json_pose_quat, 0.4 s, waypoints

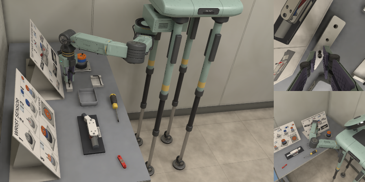R 668 95 55, 0 0 -100, -88 -48 0, 16. Base. Camera 815 1570 1075, -28 -76 -59, -96 27 11
{"arm": {"position": [0.668, 0.095, 0.055], "rotation": [0.000, 0.861, -0.509, -0.001], "gripper": 0.016}, "base": [0.000, 0.000, 0.000]}

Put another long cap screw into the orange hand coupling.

{"arm": {"position": [0.667, 0.095, 0.055], "gripper": 0.000}}
